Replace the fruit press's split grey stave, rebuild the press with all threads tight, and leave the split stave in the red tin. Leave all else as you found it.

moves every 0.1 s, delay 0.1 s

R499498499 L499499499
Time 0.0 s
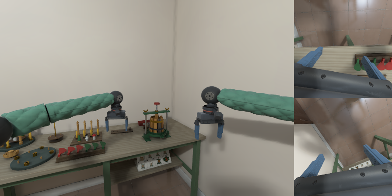C507 R577574390500600500401500489110e671536306 L450582432500600500401500489110e370542334 E495507

R499497499 L499498499
R499495499e497497505 L499495499e506501505
R499492499e497494505 L499491499e506497504
R499488498e497490505 L499488498e506493504
R499485498e497487506 L499486498e506490505
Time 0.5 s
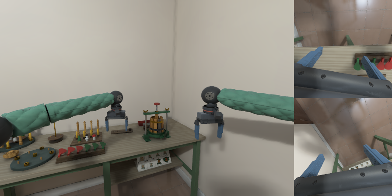C507 R577574390500600500401500489110e671536306 L450582432500600500401500489110e370542333 E495507

R499481499e497484506 L500482499e506487505
R499479499e496481506 L500479499e506485505
R499477499e496479505 L499477499e506483505
R499473499e496477506 L499473499e507480504
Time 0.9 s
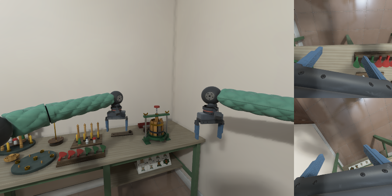C507 R577574390500600500401500489110e671537306 L450583432500600500401500489110e370543334 E495507

R499470499e496477506 L499471498e507480505
R499472499e496477506 L499472498e507480505
R499475498e496478506 L499475499e507481505
R499477498e496479506 L499478499e507483505
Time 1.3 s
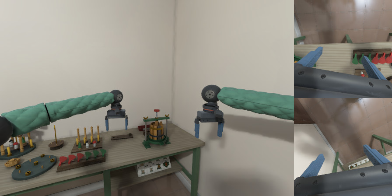C507 R577572390500600500401500489110e671536306 L450581431500600500401500489110e370542333 E495507

R499477499e496480506 L499478499e507483505
R499479499e496481506 L499479499e507484505
R499480499e497482506 L499479499e507485505
R499478498e497481506 L499478498e507484505
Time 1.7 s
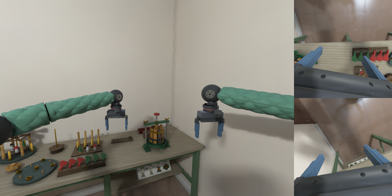C507 R577572390500600500401500489110e671536306 L450581431500600500401500489110e370542333 E495507

R499478498e496479506 L499478498e507483505
R499478498e496480506 L499479498e507484505
R499479499e496482506 L499480499e507485505
R499480499e496482506 L499480499e507485505
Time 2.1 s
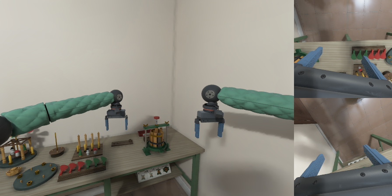C507 R577572390500600500401500489110e671536306 L450581431500600500401500489110e370542333 E495507

R499480499e496482506 L500480499e507485505
R499481499e496482506 L499481499e507486506
R499480498e496482506 L499480499e507486505
R499481498e496483506 L499481498e507486505
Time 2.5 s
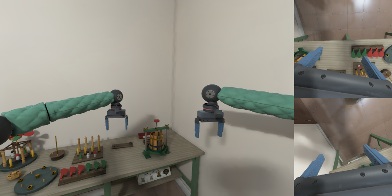C507 R577572390500600500401500489110e671536306 L450581431500600500401500489110e370541333 E495507

R499481498e496484507 L499481498e507487505
R499481499e496483507 L499481498e507487506
R499478499e496480507 L499479499e507484506
R499476499e496478506 L499477499e507482505
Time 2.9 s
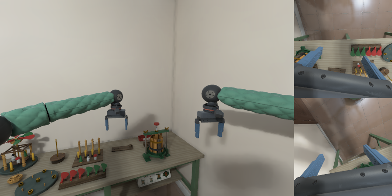C507 R577572390500600500401500489110e671536306 L450581431500600500401500489110e370542333 E495507

R499476498e496478506 L499477498e507482505
R498476498e496479507 L499476498e508483505
R498477498e496480507 L499477499e508483506
R499477499e496479507 L499477499e508482506
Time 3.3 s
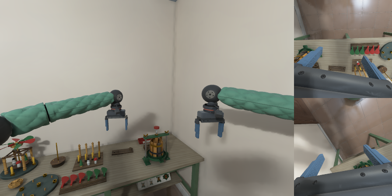C507 R577572390500600500401500489110e671536306 L450581431500600500401500489110e370542333 E495507

R499476499e496477506 L499477499e507481505
R499476499e496478506 L499477498e507482505
R499477498e496479507 L499477498e508483505
R499477498e496479507 L499477498e508483506
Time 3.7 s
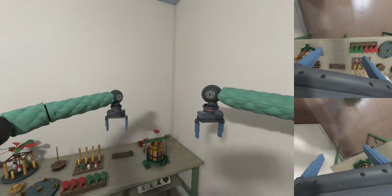C507 R577572390500600500401500489110e671536305 L450581431500600500401500489110e370542333 E495507

R499476498e496478507 L499476498e508482506
R499475499e495477507 L499476499e508481506
R499476499e495478507 L499476499e508482506
R498476498e495478507 L499476498e508482506
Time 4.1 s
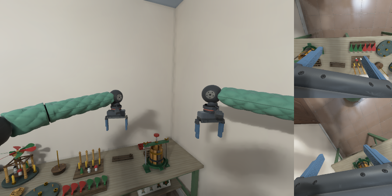C507 R577572389500600500401500489110e671536305 L450581431500600500401500489110e370542332 E495507

R498476498e495478507 L499476498e508482506
R499477498e496478507 L499477498e508482506
R499477498e496478507 L499477498e508482506
R499478499e496478507 L499478499e508482506
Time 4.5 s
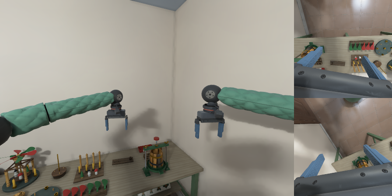C507 R577572389500600500401500489110e671536305 L450581431500600500401500489110e370542332 E495507

R499480499e496479507 L499481499e508483506
R499483498e496482507 L498484498e508486506
R498487498e496487507 L498487498e508491506
R498490498e495492507 L499491498e508496506
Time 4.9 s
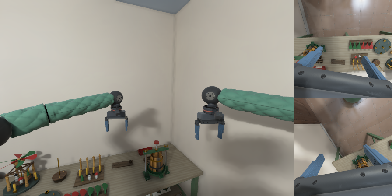C507 R577574389500600500401500489110e671537305 L450583431500600500401500489110e370543332 E495507

R499493499e495495507 L499494499e509499506
hold
hold
hold
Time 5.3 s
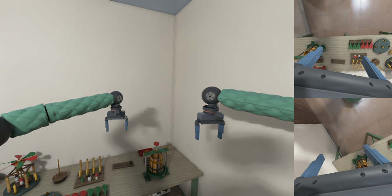C507 R578574389500600500401500489110e671537305 L450583431500600500401500489110e370542332 E495507

E501505
E503526
E507558
L499498498 E511591
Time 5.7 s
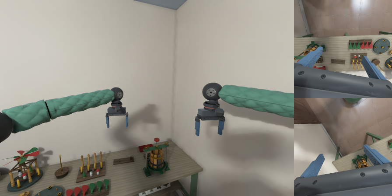C511 R579573388500600500401500490110e672535303 L451581431500600500401500490110e370541333 E495510

E514616
E515625
E514616
E511590
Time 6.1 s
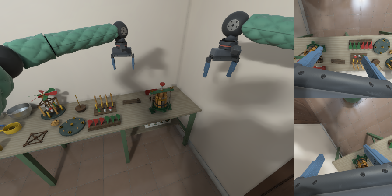C538 R588561384500600500400500495110e676524294 L463570434500600500400500495110e377529340 E498537

E507555
hold
hold
hold
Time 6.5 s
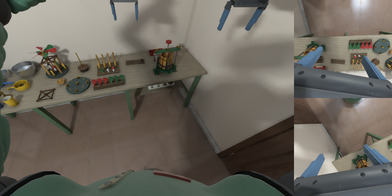C552 R592555384500600500400500499110e678518291 L469564437500600500400500499110e380524346 E500552

hold
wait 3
B501500500
B502501499
B503501498
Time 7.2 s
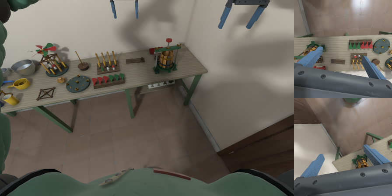C552 R593555384500600500400500499110e678518291 L469564437500600500400500499110e380524347 E500552

B505502498
B506502497
R498498499 B508503496
B509503496
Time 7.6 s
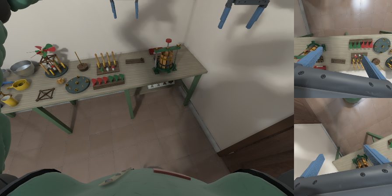C552 R592555384500600500400500499110e678518292 L469564437500600500400500499110e380524347 E500552

B510504496
B511504495
B513505494
B514505493
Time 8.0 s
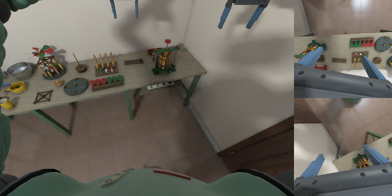C552 R592555384500600500400500499110e678518291 L469564437500600500400500499110e380524347 E500552

B516505492
B517506492
B518507492
B518507492
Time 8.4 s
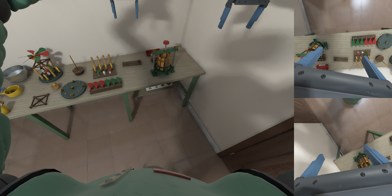C552 R592555384500600500400500499110e678518292 L469564437500600500400500499110e380524347 E500552

B520507491
B521507490
B522508489
B522508489
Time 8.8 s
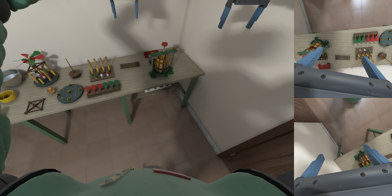C552 R592555384500600500400500499110e678518291 L469564437500600500400500499110e380524347 E500552

B523508489
B525509489
B526509488
B527509487
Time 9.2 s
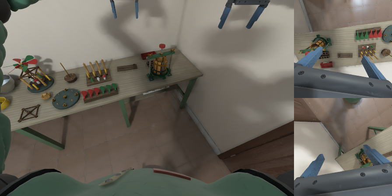C552 R592555384500600500400500499110e678518291 L469564437500600500400500499110e380524347 E500552

B527509488
B527510488
B528510487
B529510486
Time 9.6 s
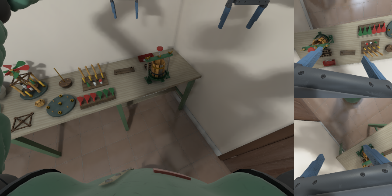C552 R592555384500600500400500499110e678518291 L469564437500600500400500499110e380524347 E500552

B530511486
B529511486
B530510486
B530510486
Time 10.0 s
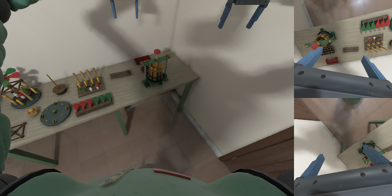C552 R592555384500600500400500499110e678518291 L469564437500600500400500499110e380524347 E500552

B531511486
B531511485
B531511485
B532511486
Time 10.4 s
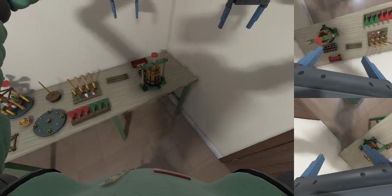C552 R593555384500600500400500499110e678518291 L469564437500600500400500499110e380524347 E500552

B532511486
B532511485
B531511485
B532511485
